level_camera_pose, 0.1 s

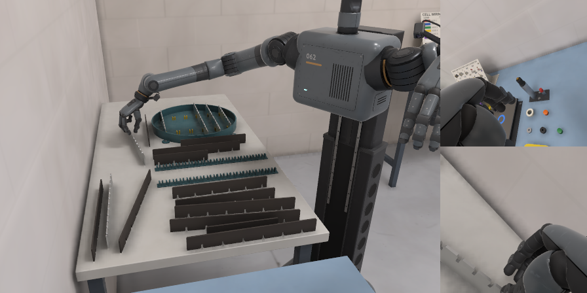R -379 649 1492, 1 100 0, -90 1 -44, 11, tips 16 33 124, 25 61 125, 6 60 124, -13 40 66. L 363 271 628, 0 100 -1, 68 1 74, 96, tips 17 13 122, 29 -106 123, 6 -107 125, -18 -107 121. Base. Camera 725, 0 44 90, 100 0 0
R405662623501600500410501456011t500500500i500500500m500500500r500500500 L591568407500600499568501574096t500500500i500500500m500500500r500500500 B500500500

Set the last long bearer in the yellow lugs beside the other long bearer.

R406665623501600500410501456011
